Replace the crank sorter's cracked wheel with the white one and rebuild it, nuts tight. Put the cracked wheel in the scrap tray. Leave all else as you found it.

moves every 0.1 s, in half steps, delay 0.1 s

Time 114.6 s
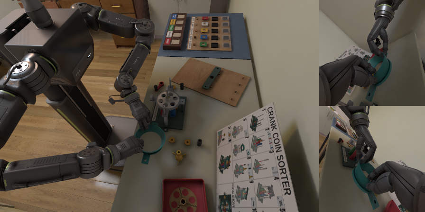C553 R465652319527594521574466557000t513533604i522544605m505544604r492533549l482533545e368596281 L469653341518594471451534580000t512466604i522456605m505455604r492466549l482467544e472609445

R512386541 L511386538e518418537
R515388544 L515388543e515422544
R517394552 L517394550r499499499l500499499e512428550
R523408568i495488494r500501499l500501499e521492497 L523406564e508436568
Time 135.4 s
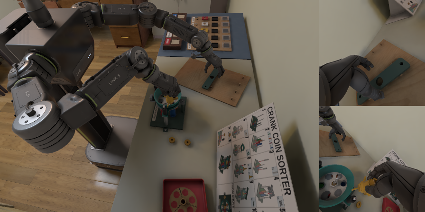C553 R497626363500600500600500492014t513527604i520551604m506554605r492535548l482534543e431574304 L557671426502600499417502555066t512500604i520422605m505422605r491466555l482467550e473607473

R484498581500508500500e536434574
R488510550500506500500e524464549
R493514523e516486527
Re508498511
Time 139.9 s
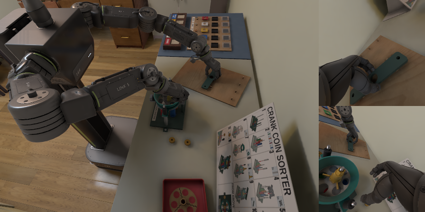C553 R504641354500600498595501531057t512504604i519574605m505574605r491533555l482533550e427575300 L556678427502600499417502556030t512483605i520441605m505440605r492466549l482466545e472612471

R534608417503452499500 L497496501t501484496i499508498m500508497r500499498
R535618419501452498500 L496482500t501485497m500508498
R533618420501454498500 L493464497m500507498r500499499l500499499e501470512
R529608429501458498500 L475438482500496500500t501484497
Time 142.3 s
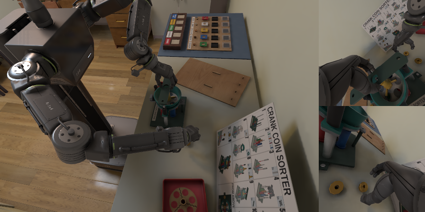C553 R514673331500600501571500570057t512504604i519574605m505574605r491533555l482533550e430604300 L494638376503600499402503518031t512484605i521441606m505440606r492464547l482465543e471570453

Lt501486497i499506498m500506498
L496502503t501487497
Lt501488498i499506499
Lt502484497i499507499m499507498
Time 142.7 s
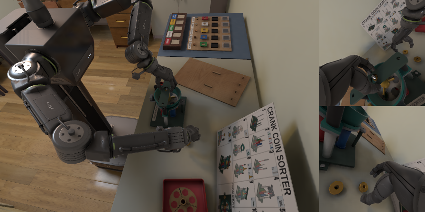C553 R514673331500600501571499570057t512504604i519574605m505574605r491533555l482533550e430604300 L494640376503600499402503518031t512484604i520441605m505440606r492464547l482465543e471570452

Lt502479495i499510498m499510497
Lt502480495
Lt501482496i499509498m500509497
Lt501483496m500508497
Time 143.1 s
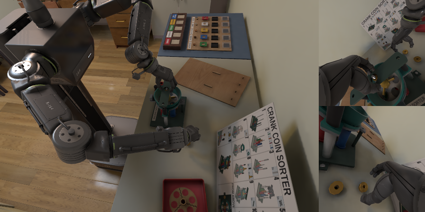C553 R514673331500600501571500570057t512504604i519574605m505574605r491533555l482533550e430604300 L494640376502600499402503518030t512484604i520441606m505441606r492464547l482465543e471571453

Lt501484496i499508498
Lt501485497m500507498
R498496504 L498498504
Lt501483496
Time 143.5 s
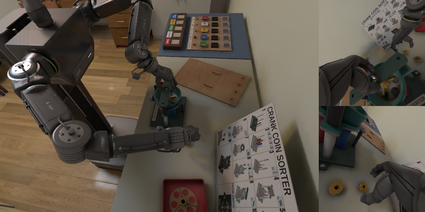C553 R514673331500600501571500570057t512504604i519574605m505574605r491533555l482533550e430604300 L494640376503600499402503518031t512484604i520441605m505441606r492464547l482465543e471571453

hold
hold
L501500503502500496500t502484496m500508497
L504502502503498495500
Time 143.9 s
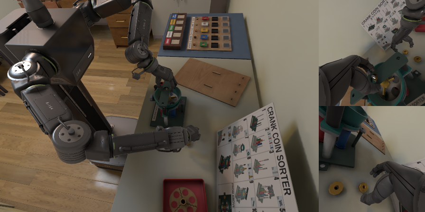C553 R514673331500600501571500570057t512504604i519574605m505574605r491533555l482533550e430604300 L494640376503600499402503518031t512484604i520441605m505440606r492464547l482465543e471571453

L504506500
L502510501t502482496
L500508500499500497500t502480495i499509498m499509497
L501504503t502479495i499510498
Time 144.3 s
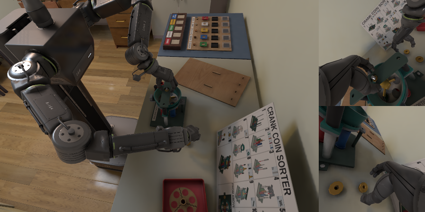C553 R514673331500600501571499570057t512504604i519574605m505574605r491533555l482533550e430604300 L495641376505600500402505517031t512484604i520441605m505441605r492464547l482465543e471571451

L500502504
L497500505t502480495
hold
L496500505t501482496i499508498m500508497
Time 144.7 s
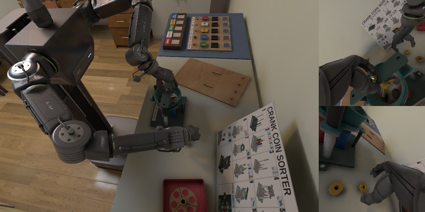C553 R514673331500600501571499570057t512504604i519574605m505574605r491533555l482533550e430604300 L495642376506600500402505518030t512484604i521441606m505441605r492464547l482465543e471572452

L495498502t501483496
L496498500m500508498
L498498499t501484497m500507498
hold
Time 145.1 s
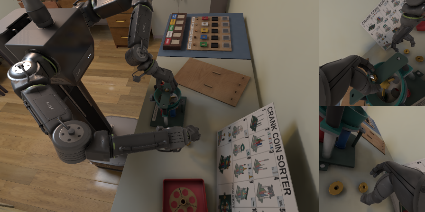C553 R514673331500600501571500570057t512504604i519574605m505574605r491533555l482533550e430604300 L495642376506600500402505518031t512484604i521441606m505440606r492464547l482465543e471572451

L500500500
L498502504
Li499507499
Lt502485497
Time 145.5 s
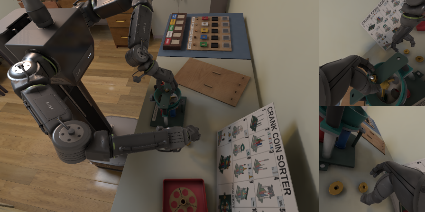C553 R514673331500600501571500570057t512504604i519574605m505574605r491533555l482533550e430604300 L495643376506600500402505518031t512484604i521441606m505440606r492464547l482465543e471572451

Li499507498
hold
Lt501487497i499506498m499506498
Lt501485497i499507499m499507498
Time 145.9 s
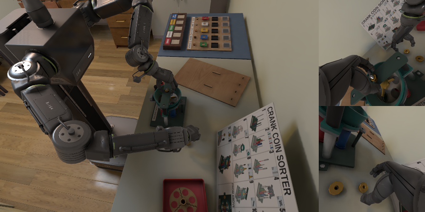C553 R514673331500600501571500570057t512504604i519574605m505574605r491533555l482533550e430604300 L495643376505600500402505518031t512484604i521441605m505440606r492464547l482465543e471572451

Lt501482496i499508498m500508497
Lt502479495i499510498m500510497
Lm500509497
L498502504t502480495
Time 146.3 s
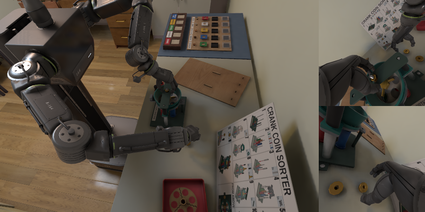C553 R514673331500600501571500570057t512504604i519574605m505574605r491533555l482533550e430604300 L495643376505600500402505518030t512484604i521441605m505441606r492464547l482465543e471572451

L498506504t502481496
L498508504t501482496i498509498
L498508504
L498506504t501484497i499508498m499507498
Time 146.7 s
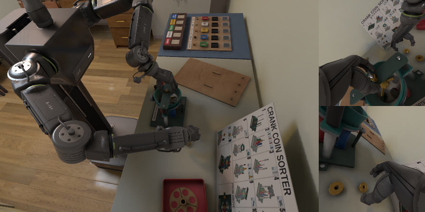C553 R514673331500600501571500570057t512504604i519574605m505574605r491533555l482533550e430604300 L495644376505600500402505518030t512484604i520441606m505441605r492464547l482465543e472573451

Lt501485497
Li499507498m500507498
hold
Lt502484497
Lt502482496i499509498m500508497
Lt502480495i499510498m499509497
hold
L498500504t502479495m499510497
L498496504
L498492504t502480495
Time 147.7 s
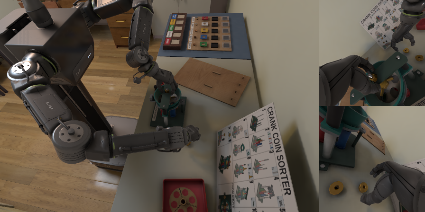C553 R514673331500600501571499570057t512504604i519574605m505574605r491533555l482533550e430604300 L495644376505600500402505518030t512484604i520441605m505440605r492464547l482465543e472573451

L498490504
L498488504t501481496m500509497
hold
Lt501482496i499509498
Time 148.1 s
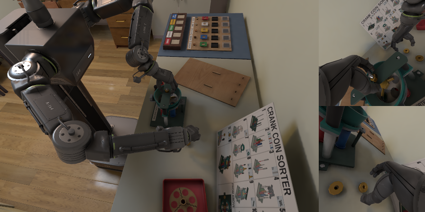C553 R514673331500600501571499570057t512504604i519574605m505574605r491533555l482533550e430604300 L495643376506600500402505518030t512484605i520441605m505441605r492464547l482465543e472573452

Lt501483496i499508498m500508497
Lt501485497m500507498
hold
Lt501486497i499507499
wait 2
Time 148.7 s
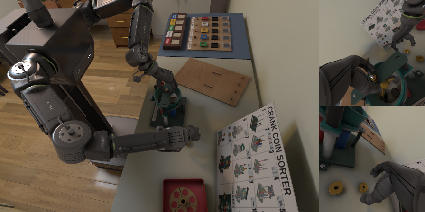C553 R514673331500600501571499570057t512504604i519574605m505574605r491533555l482533550e430604300 L495643376505600500402505518031t513484605i520440606m506440606r492464547l482465543e472572452

L496500503500502500500
L496502503t500487497m499506498
L496504503
L498504504
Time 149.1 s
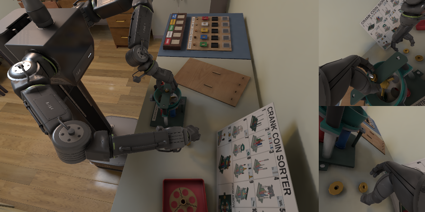C553 R514673331500600501571500570057t512504604i519574605m505574605r491533555l482533550e430604300 L495643376505600500402505518031t512484604i520440606m505440606r492464547l482465543e472573452

Lt501484497i499508498m500507498e498498495
L501500503t501483496m500508497
L500498504t501482496i499509498
hold
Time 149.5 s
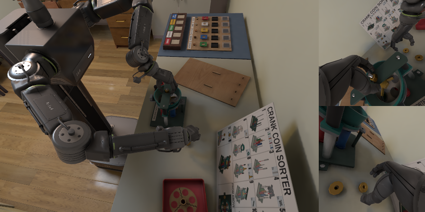C553 R514673331500600501571499570057t512504604i519574605m505574605r491533555l482533550e430604300 L495644376505600500402505518031t512484604i520441606m505441605r492464547l482465543e471572451

L497500505
L496500505
L494500504
L495500502
L497500501
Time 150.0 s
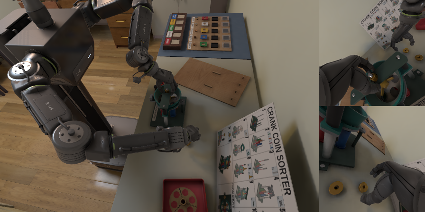C553 R514673331500600501571500570057t512504604i519574605m505574605r491533555l482533550e430604300 L495644376505600500402505518030t512484604i520440606m505440605r492464547l482465543e471572451

L500500500
L499500502
L498502504
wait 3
L498496504
L498492504
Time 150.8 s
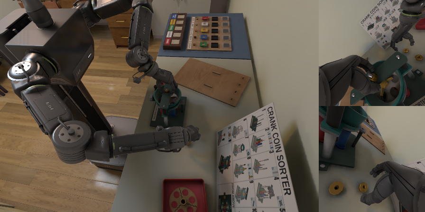C553 R514673331500600501571499570057t512504604i519574605m505574605r491533555l482533550e430604300 L495644376505600500402505518030t512484604i520440606m505440605r492464547l482465543e471572451

L498488504
L498488504
hold
hold
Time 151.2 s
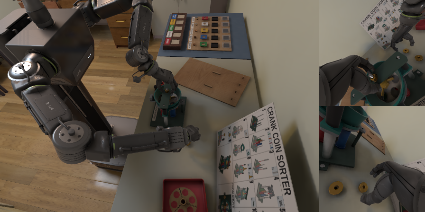C553 R514673331500600501571499570057t512504604i519574605m505574605r491533555l482533550e430604300 L495643376505600500402505519030t512484604i520440606m505440605r492464547l482465543e471572452

hold
L499496502
hold
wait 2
L498502504
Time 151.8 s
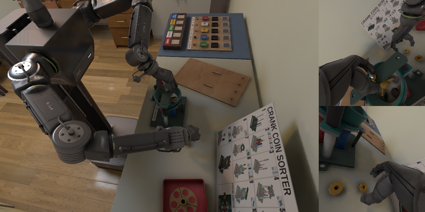C553 R514673331500600501571500570057t512504604i519574605m505574605r491533555l482533550e430604300 L495643376505600500402505518030t512484604i520441606m505440605r492464547l482465543e471572452

L498506504
L498506504500502500500
L499504502
L498502504t500482496
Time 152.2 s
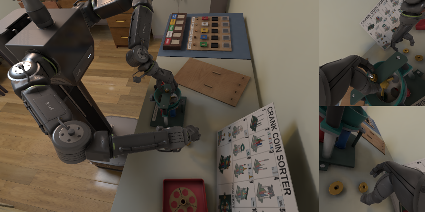C553 R514673331500600501571499570057t512504604i519574605m505574605r491533555l482533550e430604300 L495644376505600500402505519030t512484604i520441606m505440605r492464547l482465543e471572452

L497500505500500500500
hold
L496500505
L496500503
hold
L497500501
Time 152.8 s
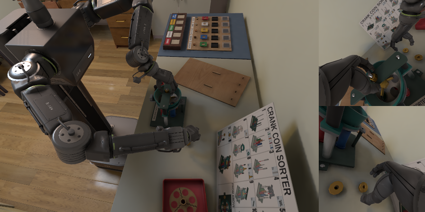C553 R514673331500600501571500570057t512504604i519574605m505574605r491533555l482533550e430604300 L495644376505600500402505519030t512484604i520440606m505440605r492464547l482465543e471573452

hold
L499500502t500483497
L498502504
hold
Lt500484497m500507498
Lt500486497i499508498
Lt499487497m500506498
Li499507498
hold
Lt500482496i499509498m500508498
Lt501479494i499511497m499510497
Lt501478494
L498496504
L498492504i499512497
L498490504t501479495
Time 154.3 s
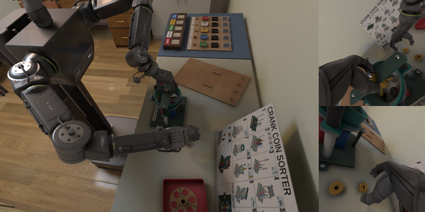C553 R514673331500600501571499570057t512504604i519574605m505574605r491533555l482533550e430604300 L495644376505600500402505519030t512483604i520440605m505440605r492464547l482465543e471573451

L498488504
Lt500481495i499511497
Lt500482496i499510498m500509498
Lt500484496i499509498m500508498
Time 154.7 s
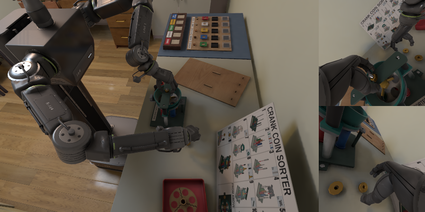C553 R514673331500600501571500570057t512504604i519574605m505574605r491533555l482533550e430604300 L495643376505600500402505519030t512483604i521441605m505440605r492464547l482465543e471572452

hold
Lt500486497i498508498m500507498
hold
Lt500484497i499509498m500508497
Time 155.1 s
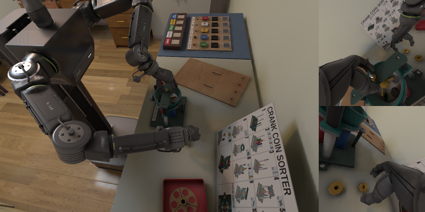C553 R514673331500600501571499570057t512504604i519574605m505574605r491533555l482533550e430604300 L495643376505600500402505519031t512484604i520440605m505440606r492464547l482465543e471572452

Lt500483496i499510498m500509497
Lt500482496
L498502504
L498506504t500483496
L499506502
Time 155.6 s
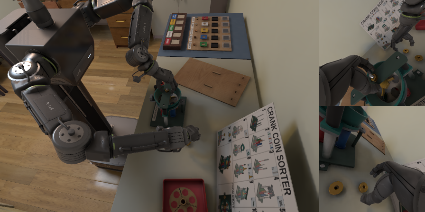C553 R514673331500600501571499570057t512504604i519574605m505574605r491533555l482533550e430604300 L495643376505600500402505519030t512484604i520441605m506440606r492464547l482465543e471572452

hold
L498500504t500484497i499509498m499508498
L497500505
hold
L496500505
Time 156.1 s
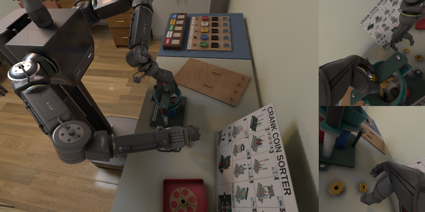C553 R514673331500600501571499570057t512504604i519574605m505574605r491533555l482533550e430604300 L495644376505600500402505519031t512484605i520441605m505440606r492464547l482465543e472573452

Lt500486497i499508498m500507498
L495500502
L497500501t500487497i499507498
Lt500486497i499508498
L499502502t500485497
Lt500481496i499510498m500509497
L498502504
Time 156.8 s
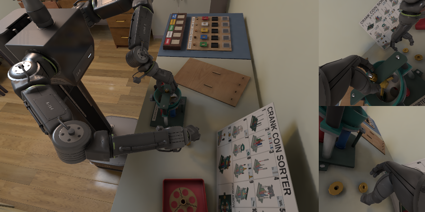C553 R514673332500600501571500570057t512504604i519574605m505574605r491533555l482533550e430604300 L495644376505600500402505519031t512484604i520440605m505440606r492464547l482465543e472573451

hold
Lt501482496
Lt500484496i499509498m499508497
Lt500486497i499508498m499507497
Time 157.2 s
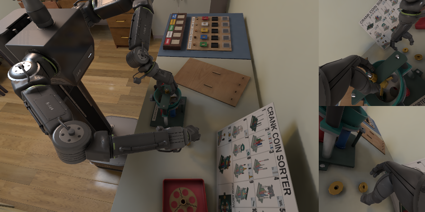C553 R514673331500600501571500570057t512504604i519574605m505574605r491533555l482533550e430604300 L495645376505600500402505519030t512484605i520440605m506440606r492464547l482465543e472573451

hold
Lm500507498
Lt500484496i499509498
Lt500482496m500509497
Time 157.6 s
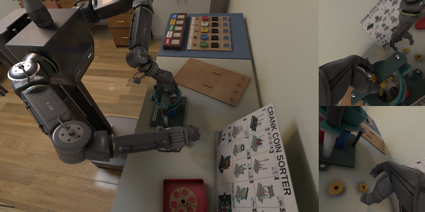C553 R514673331500600501571499570057t512504604i519574605m505574605r491533555l482533550e430604300 L495645376505600500402505519031t512484604i520440605m505440606r492464547l482465543e472573451

L498502504
L498504504
L498506504t500483496
L498506504
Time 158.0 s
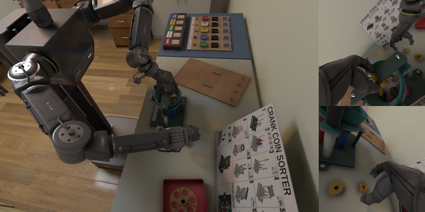C553 R514673331500600501571499570057t512504604i519574605m505574605r491533555l482533550e430604300 L495645376505600500402505519030t512484604i521440605m506440605r492464547l482465543e472574451

hold
hold
hold
hold
